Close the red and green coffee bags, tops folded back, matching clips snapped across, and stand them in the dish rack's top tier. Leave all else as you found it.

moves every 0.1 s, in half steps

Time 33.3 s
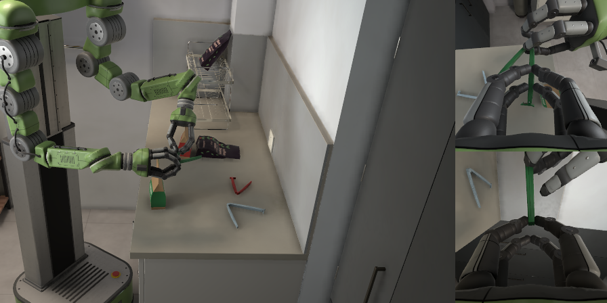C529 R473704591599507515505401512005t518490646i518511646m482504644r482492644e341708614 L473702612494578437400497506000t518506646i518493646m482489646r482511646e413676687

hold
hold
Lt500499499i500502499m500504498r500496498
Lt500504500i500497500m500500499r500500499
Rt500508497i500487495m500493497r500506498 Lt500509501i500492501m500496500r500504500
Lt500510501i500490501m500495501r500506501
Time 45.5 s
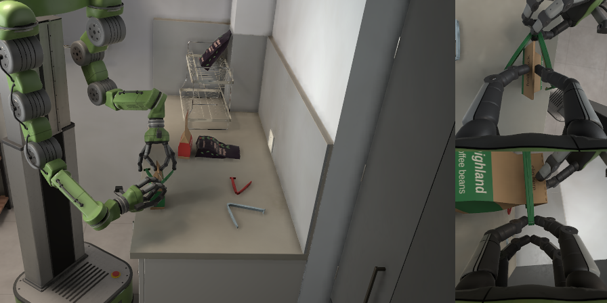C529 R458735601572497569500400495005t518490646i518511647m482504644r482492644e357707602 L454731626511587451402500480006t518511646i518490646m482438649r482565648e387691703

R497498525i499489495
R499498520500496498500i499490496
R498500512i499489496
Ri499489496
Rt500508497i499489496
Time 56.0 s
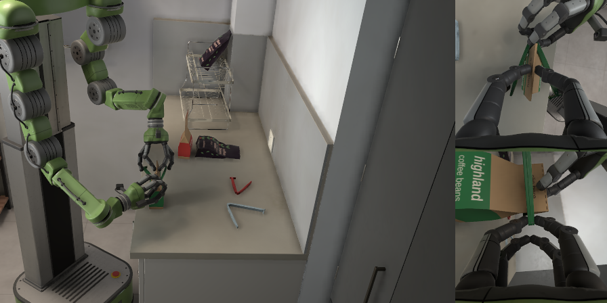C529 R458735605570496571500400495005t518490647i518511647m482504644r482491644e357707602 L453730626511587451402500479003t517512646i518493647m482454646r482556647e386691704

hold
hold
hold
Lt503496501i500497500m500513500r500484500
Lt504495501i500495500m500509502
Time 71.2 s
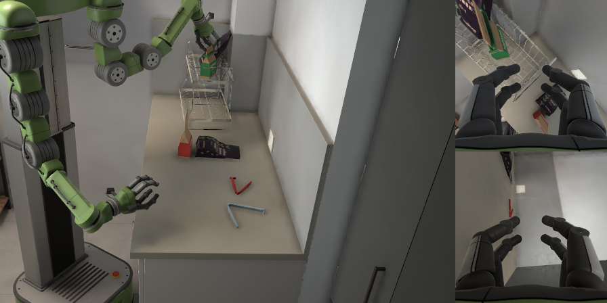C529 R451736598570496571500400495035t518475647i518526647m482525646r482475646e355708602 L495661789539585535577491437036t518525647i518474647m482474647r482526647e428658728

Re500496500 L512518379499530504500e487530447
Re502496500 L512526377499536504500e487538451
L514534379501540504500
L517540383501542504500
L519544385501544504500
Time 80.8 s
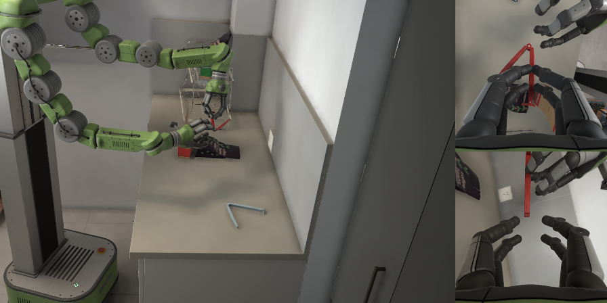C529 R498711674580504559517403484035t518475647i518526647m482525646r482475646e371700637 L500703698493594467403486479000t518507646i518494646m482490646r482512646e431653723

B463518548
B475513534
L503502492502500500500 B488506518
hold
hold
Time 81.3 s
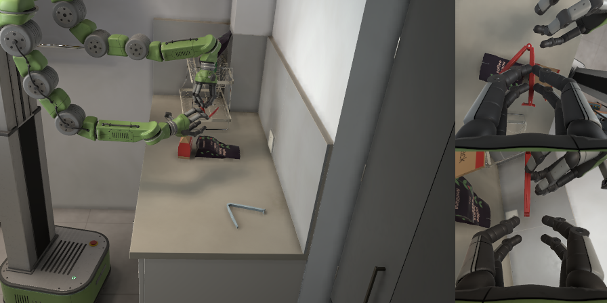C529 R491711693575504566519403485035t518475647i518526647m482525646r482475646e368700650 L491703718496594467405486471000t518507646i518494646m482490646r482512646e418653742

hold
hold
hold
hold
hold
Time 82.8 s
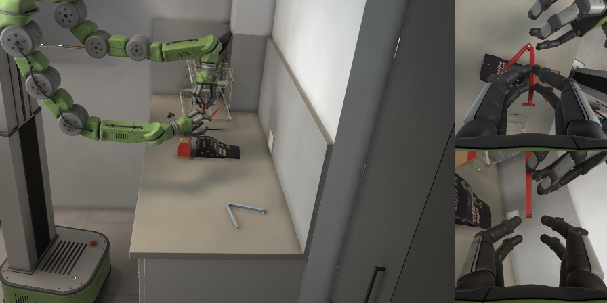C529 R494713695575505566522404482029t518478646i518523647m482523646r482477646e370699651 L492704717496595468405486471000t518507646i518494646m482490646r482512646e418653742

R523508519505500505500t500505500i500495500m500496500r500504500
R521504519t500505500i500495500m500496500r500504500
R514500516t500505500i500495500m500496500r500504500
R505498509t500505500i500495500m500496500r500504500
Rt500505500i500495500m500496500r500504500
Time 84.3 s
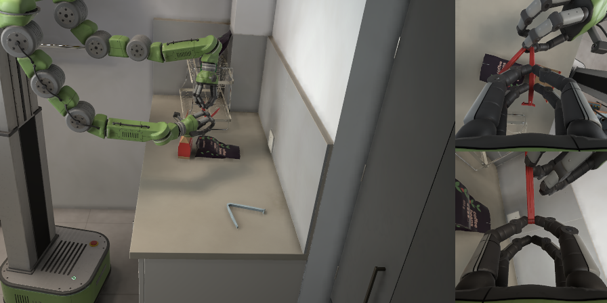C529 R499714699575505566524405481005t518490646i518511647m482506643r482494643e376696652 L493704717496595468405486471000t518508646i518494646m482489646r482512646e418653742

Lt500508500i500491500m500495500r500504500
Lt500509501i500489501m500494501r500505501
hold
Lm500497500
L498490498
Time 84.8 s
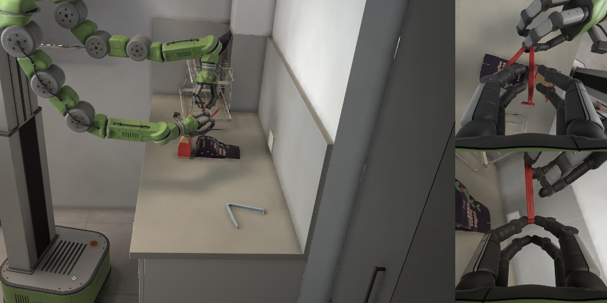C529 R499714699575505566524405481005t518490646i518511647m482506644r482494644e376696652 L493704717496595468405486471018t518517647i518484647m482484647r482517647e418653742

L500474498
L500462500
L498456500498502498500
L492462501497506496500
L484478502495510495500
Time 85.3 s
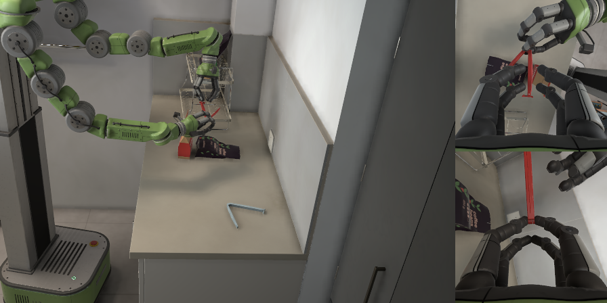C529 R499714699575505566524405481005t518490646i518511647m482506644r482494644e376696652 L493695717497594467405487473018t518517647i518483647m482483646r482517647e418649743

R495500493500502498500 L476492505493512495500
R491502479499504492500 L474496505494512497500
R487508461498508486500 L474498503494512497500
R482512442497512478500 L474498501493512495500
R472518425494514471500 L474500501493510495500
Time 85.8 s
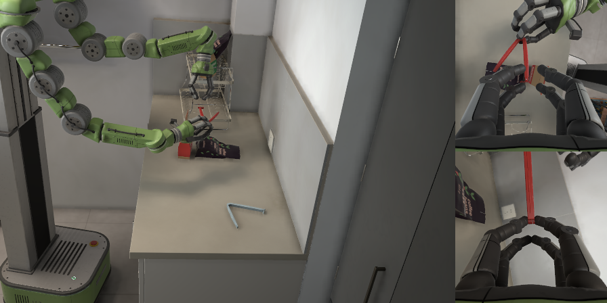C529 R497716691579499562513403481005t518490646i518511647m482506644r482494644e372698651 L487694718497592461402490484018t518517647i518483647m482483646r482517647e413653745

R462524410492518467500 L474500501493510495500
R448530410490516467500 L474502501493512495500
R433536418486512472500 L474502499493512495500
R420542442486504484500 L474502499494512497500
R410544476486494498500 L474504499494512497500
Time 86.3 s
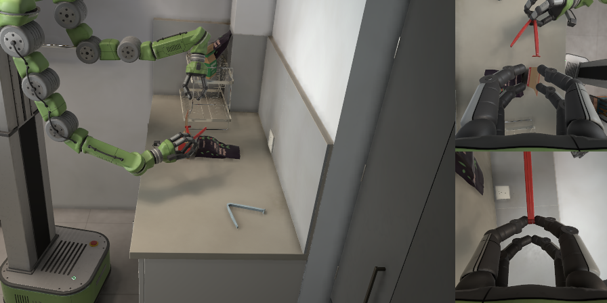C529 R480726669582486555488401493005t518490646i518511647m482506644r482494644e360704646 L480695718497590456400495496018t518517647i518483647m482483646r482517647e407657746

R412538506487488510500 L474504501493512495500
R424530522490484515500 L474506501493512495500
R445520527494484515500 L476506499493510495500
R462514521496488513500 L478506499494510497500
R480508513 L484504498496508499500
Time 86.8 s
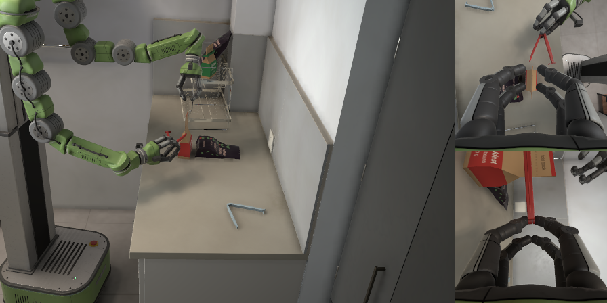C529 R464733674576500565500400500005t518490646i518511647m482506644r482494644e346707647 L474697718497587451400500506018t518517647i518483647m482483646r482517647e402661748

R493502505498498502500 L492502499498504498500
L496500499
R498498500
hold
hold
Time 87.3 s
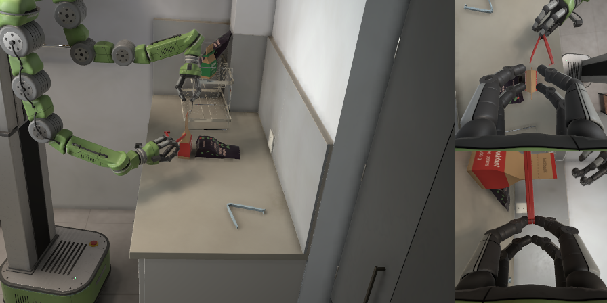C529 R464734674576500565500400500005t518490646i518511647m482506644r482494644e345707647 L474697718497587450400500507018t518517647i518483647m482483646r482517647e401662748

Lt500496500i500503500m500502501r500497500
L498498500t500494500i500506500m500504501r500494500
Lt500494500m500505500
Lt500494500i500506500m500506500r500494500
Lt500494500i500506500m500506500r500494500
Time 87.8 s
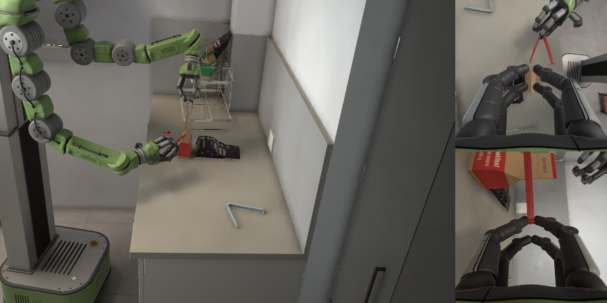C529 R464734674576500565500400500005t518490646i518511647m482506644r482494644e345707647 L474697718497587450400500507004t518509647i518490647m482488647r482510647e401662748

Lt500494500i500506500m500506500r500494500
L496500501i500505499m500507499r500494499
L496510499t500495498i500507497m500507497r500493497
L496520499t500493497i500510496m500509496r500491496
Re506500499 L496526499500498500500t500495498i500507498m500506498r500494498e500524500
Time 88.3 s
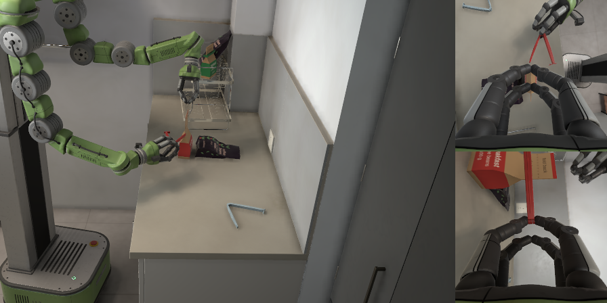C529 R464734674576500565500400500005t518490646i518511647m482506644r482494644e345707647 L474700717497587450400500507000t518505647i518493647m482494647r482506646e401664748

L496528499i500507497m500506498r500494498
L496530499i500507497
L496528499t500496498i500506498m500505498r500495498
L496526499500498500500i500505498
L496522499t500497498r500496498
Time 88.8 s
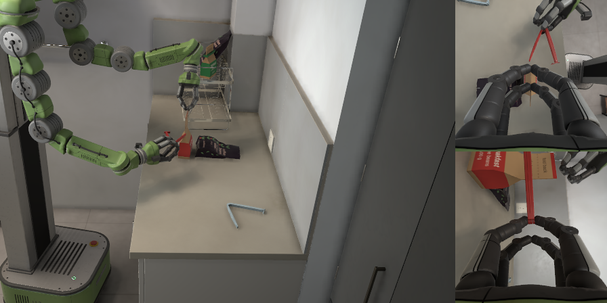C529 R464734674576500565500400500005t518490646i518511647m482506644r482494644e345707647 L474708717497587450400500505000t518505647i518493647m482493647r482506647e399669748

L496520499r500495498
L498516500500500500500t500496498i500506497m500505497
L504514499
L512512500
L520512499m500505498
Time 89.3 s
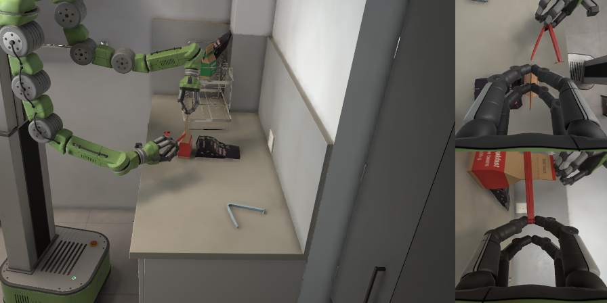C529 R464733674576500565500400500005t518490646i518511647m482506644r482494644e345707647 L476712717497587450400500505000t518506647i518493647m482495645r482504646e400671748

L526512499i500505498m500503499r500497498
L526518499t500496498m500502499r500498498
L524522499m500501499r500499499
L518526500t500497498r500500499
L514528500
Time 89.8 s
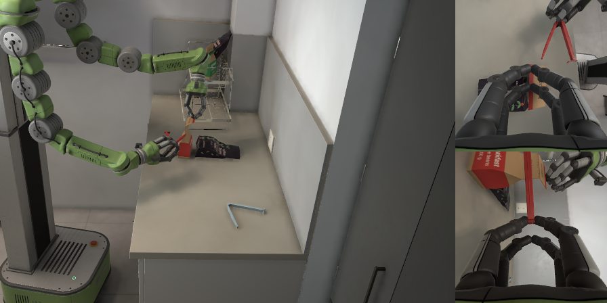C529 R464734674576500565500400500005t518490646i518511647m482506644r482494644e345707647 L482716717497587450400499505000t518506647i518493647m482493646r482505645e407669747

L510530499m500502498
L506528499
L500530500i500504498
L496530501
L490530499t500497498
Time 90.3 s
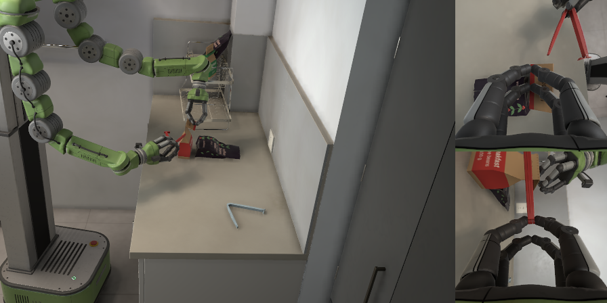C529 R464734674576500565500400500005t518490646i518511647m482506644r482494644e345707647 L484725717497587450400500505000t518506646i518493647m482492645r482506645e408671747

L488522500m500503499
L492494501
L496462503
L493444505
L485444508t500497499
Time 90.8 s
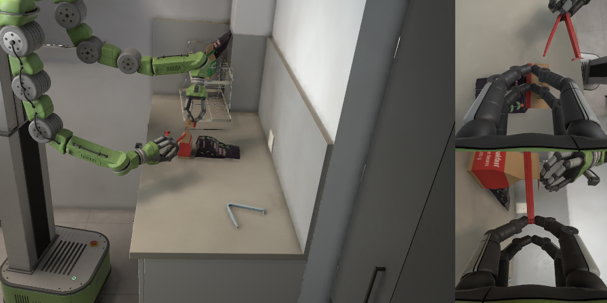C529 R464734674576500565500400500005t518490646i518511647m482506644r482494644e345707647 L482720717498587450400500505000t518506646i518494646m482492645r482506645e406671748

L483452510e493492505
L485466508e497496504
L489482506e500498502
Li500503498
Lr500498499
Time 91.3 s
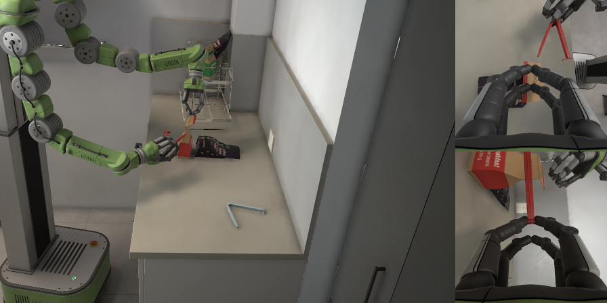C529 R464734674576500565500400500005t518490646i518511647m482506644r482494644e345707647 L480714719497587450400500505000t518506646i518493646m482492645r482506645e404670748

Lt500498498m500504499
R500498500 Lm500503499
R508500499502498500500 L489500506t500503500i500499500m500499500r500503501
R518500500502498502500 L480504513t500511501i500490501m500490501r500511501
R526502501502498502500 L478510517t500515501i500484501m500485501r500516501
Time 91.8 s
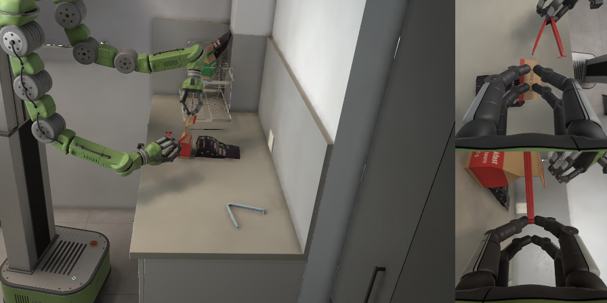C529 R466734674576500566501400499005t518490646i518511647m482506644r482494644e348707647 L478714720497587450400500505003t518510646i518491646m482490646r482509646e403671749

R531504502502498502500 L480512517
R529504502502498502500 L484518514i500492500m500493500
R522502501502500502500 L489526511t500501500i500498500m500498500r500502500
R512500500 L495528509
R502500500500500502500 L497526504m500501500
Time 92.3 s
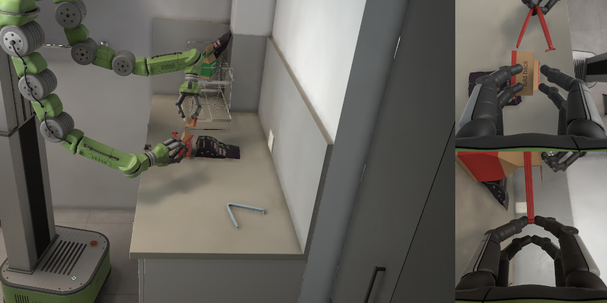C529 R473735675575500566502400497005t518490646i518511647m482506644r482494644e356705645 L475721724497587450400500505028t518522647i518478647m482478646r482522646e400675750

L496526503t500499500i500501500
L496526501m500502500r500499500
L496526501
L496526499t500499500i500501500m500502501
L496524501
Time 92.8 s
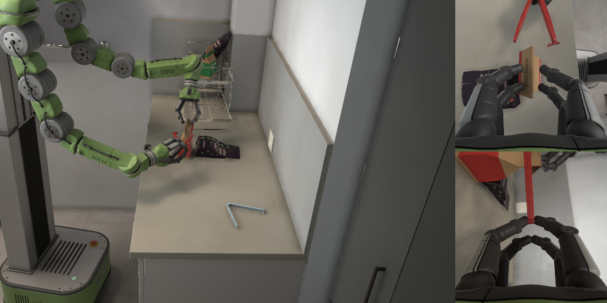C529 R473735675575500566503400497005t518490646i518511647m482506644r482494644e356705645 L475728724497587450400500505025t518520647i518479647m482480647r482521646e399677750

R498498500 L496520499r500499500
L498512500m500501500
hold
hold
hold
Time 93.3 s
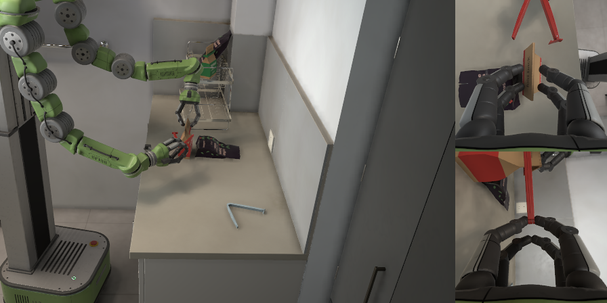C529 R473735675575500566503400497005t518490646i518511647m482506644r482494644e356705645 L475730724497587450400500505024t518520647i518480647m482481647r482520646e399678750

Lt500490500i500508500m500489500r500512501
Lm500484502r500516502
Li500508500m500484502r500516502
Li500505500m500484501r500516501
Lt501497500i500508499m500484500r500516500
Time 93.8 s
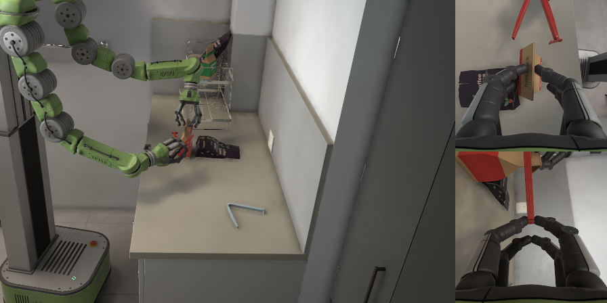C529 R473735675575500566503400497005t518490646i518511647m482506644r482494644e356705645 L475730724497587450400500505009t518511647i518487647m482461649r482540648e399678750

Lt501495499i500510498m500484499r500516499
Lt501494499i500511498m500484499r500515499
Lt501493498i500512496m500487499r500512499
Lt500494497i500512494m500491499r500509499
Lt499495497i500508496m500493500r500507500
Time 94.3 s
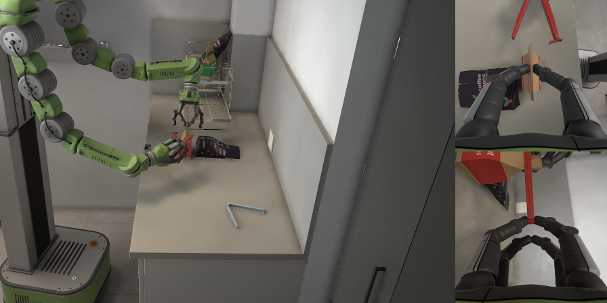C529 R473735675575500566503400497005t518490646i518511647m482506644r482494644e356705645 L475730724497587450400500505000t519508647i518492647m482441648r482559647e399678750

hold
hold
hold
hold
hold
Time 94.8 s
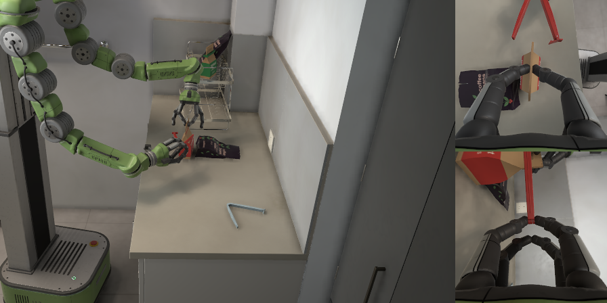C529 R473735675575500566503400497005t518490646i518511647m482506644r482494644e356705645 L475730724497587450400500505000t519507646i518492647m482437648r482564648e399678750

hold
hold
hold
hold
hold
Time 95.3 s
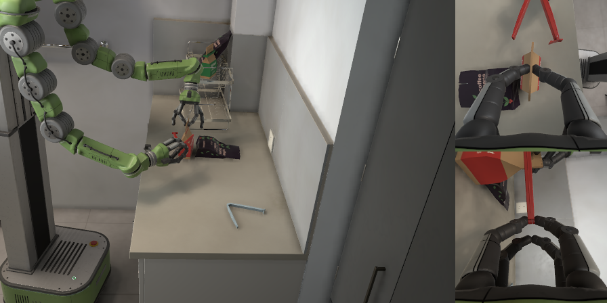C529 R473735675575500566503400497005t518490646i518511647m482506644r482494644e356705645 L475730724497587450400500505000t519507645i518492647m482437648r482564648e399678750

hold
hold
hold
R498498514
R500498528500502500500
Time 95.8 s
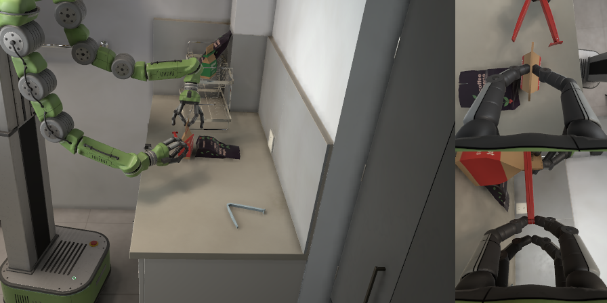C529 R473735677575500566503400497005t518490646i518511647m482506644r482494644e356705646 L475730724497587450400500505000t519507645i518492647m482437648r482564648e399678750

R499500538 L496496501
R500500544500504498500
R500498546
R500498544500504500500
R500498542
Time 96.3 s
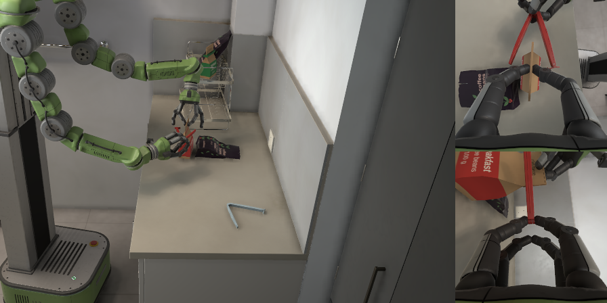C529 R474735688577500564502400497005t518490646i518511647m482506644r482494644e354705649 L475730724497587450400500505000t519507645i518492647m482437648r482564648e399678750

R500500542
R502498542
R501498540
R501498536
R500498528
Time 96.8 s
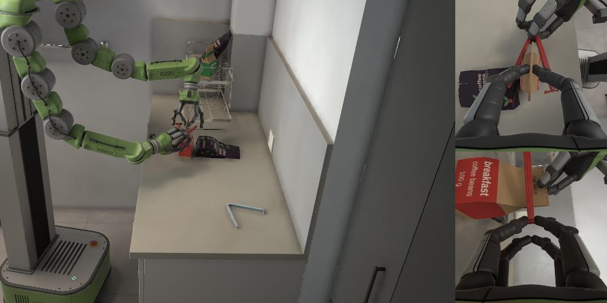C529 R475735699577500564502400497005t518490646i518511647m482506644r482494644e355705652 L475730724497587450400500505000t519507645i518492647m482437648r482564648e399678750

R499498522
R498498518
hold
hold
hold
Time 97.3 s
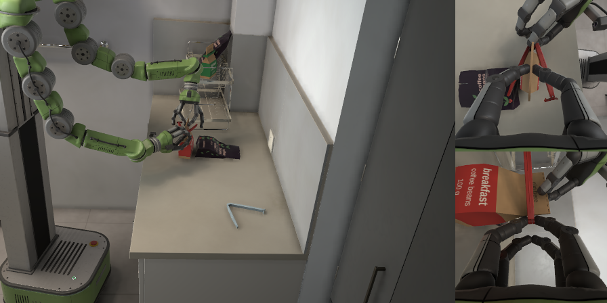C529 R475735702577500564502400497005t518490646i518511647m482506644r482494644e356705653 L475730724497587450400500505000t519507645i518492647m482437648r482564648e399678750

hold
hold
hold
hold
hold
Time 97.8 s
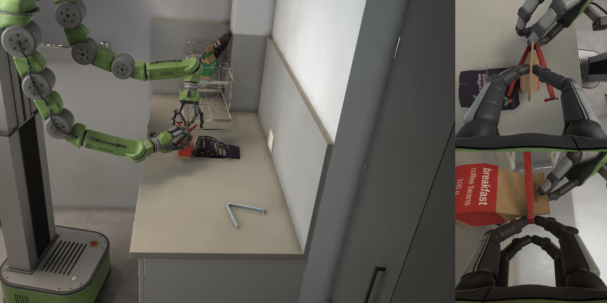C529 R475735702577500564502400497005t518490646i518511647m482506644r482494644e356705653 L475730724497587450400500505000t519507645i518492647m482437648r482564648e399678750

hold
hold
hold
hold
hold
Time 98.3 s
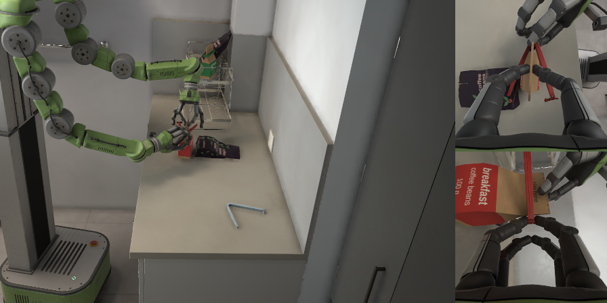C529 R475735702577500564502400497005t518490646i518511647m482506644r482494644e356705653 L475730724497587450400500505000t519507645i518492647m482437648r482564648e399678750

hold
Lt500504502i500501500m500506500r500493500
Lt500507503i500501500m500517503r500483503
Lt500508503i500501500m500517502r500483502
Lt500504501m500517501r500484501
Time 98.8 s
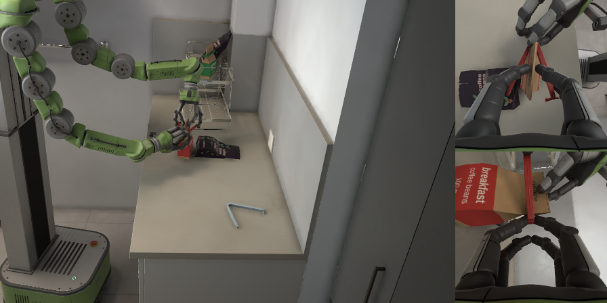C529 R475735702577500564502400497005t518490646i518511647m482506644r482494644e356705653 L475730724497587450400500505007t519515649i518492647m482452650r482548650e399678750

Lt500498499m500517500r500484500
Lt500495498i500500499m500516499r500484499
Lm500516499r500484499
Lm500516497r500484497
L498498498i500500501m500516497r500484497
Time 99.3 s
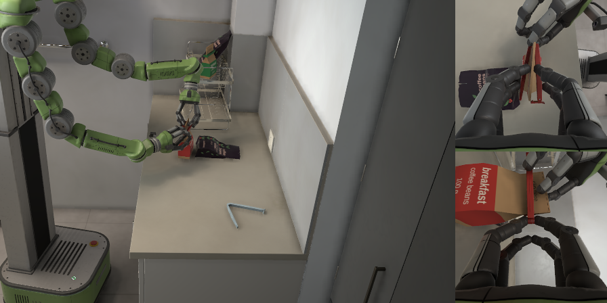C529 R475735702577500564502400497005t518490647i518511647m482506644r482494644e356705653 L475730724497587450400500505003t519511647i518491647m482476648r482525648e399678750

Lm500515496r500485496
Lt500499500m500515495r500485495
Ri500487495 Li500501500m500515495r500485495
Lm500515494r500485494
Li500499499r500489497
Lm500514494r500486494
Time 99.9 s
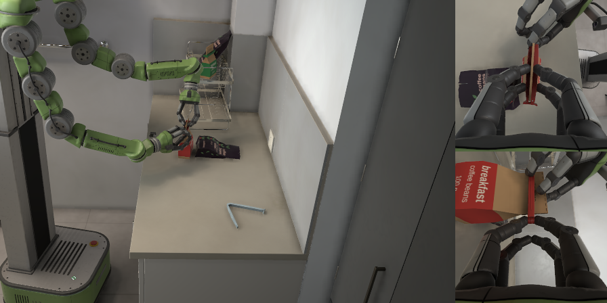C529 R475735702577500564502400497005t518490647i518511647m482506644r482494644e356705653 L475730724497587450400500505003t519510647i518491648m482486646r482516645e399678750

hold
hold
hold
Ri500488495m500495498r500505498
Lm500514494
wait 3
Lt500498500i500501500m500513496r500490498
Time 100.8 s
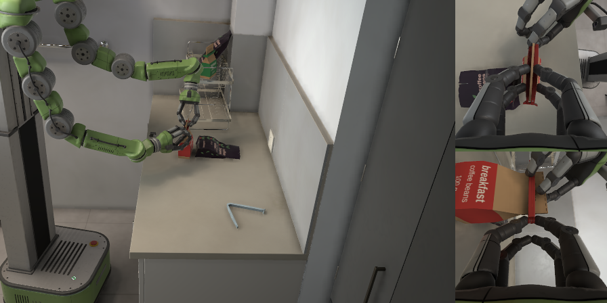C529 R475735702577500564502400497006t518490647i518512647m482506644r482494644e356705653 L475730724497587450400500505004t519510647i518491647m482486646r482515645e399678750

Lm500514494r500486494
Lt500497500
Lt500496499i500501500
Lt500495498
Lt500495497
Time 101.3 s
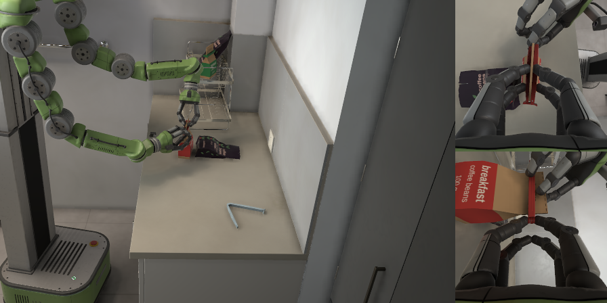C529 R475735702577500564502400497006t518490647i518512647m482506644r482494644e356705653 L475730724497587450400500505001t519508647i518491647m482485646r482515645e399678750

Lt500495496m500515493
hold
hold
hold
Rt500507497i500491497m500496499r500504499
Rt500502499i500497499m500499500r500501500
